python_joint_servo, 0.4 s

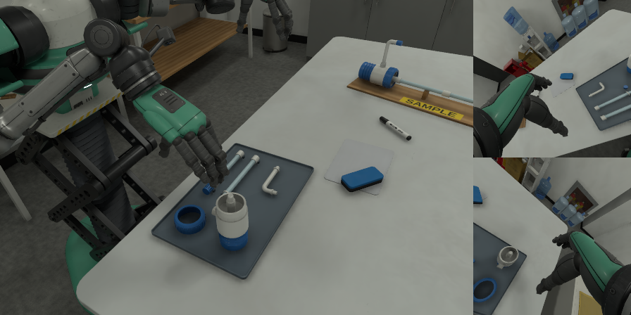R joints 72 45 -44 108 -129 95 -137, 560 -187 296, 0 -1 -100, 100 0 0, 96, tips 15 -12 123, 21 106 124, 4 106 125, -13 107 122, -28 104 102. L joints 78 58 -39 120 66 -102 47, 481 233 363, 0 -1 -100, -100 0 0, 96, tips 15 12 123, 21 -106 124, 4 -106 125, -13 -107 122, -28 -104 102. Torso joints 229. Base. Camera 861 -540 667, -40 67 -63, 87 49 -4
right.servo_j([1.255, 0.793, -0.762, 1.883, -2.257, 1.656, -2.391])
right.gripper.move(0.096)
right.move_thumb(0.015, -0.012, 0.123)
right.move_index(0.021, 0.106, 0.124)
right.move_middle(0.004, 0.106, 0.125)
right.move_ring(-0.013, 0.107, 0.122)
right.move_little(-0.028, 0.104, 0.102)
left.servo_j([1.364, 1.015, -0.676, 2.100, 1.158, -1.777, 0.818])
left.gripper.move(0.096)
left.move_thumb(0.015, 0.012, 0.123)
left.move_index(0.021, -0.106, 0.124)
left.move_middle(0.004, -0.106, 0.125)
left.move_ring(-0.013, -0.107, 0.122)
left.move_little(-0.028, -0.104, 0.102)
torso.move(0.229)
base.move(0.000, 0.000, 0.000)

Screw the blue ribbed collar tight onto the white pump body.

right.servo_j([1.266, 0.777, -0.772, 1.883, -2.267, 1.669, -2.382])
left.servo_j([1.348, 1.039, -0.663, 2.102, 1.170, -1.758, 0.807])
base.move(0.012, -0.078, -0.018)
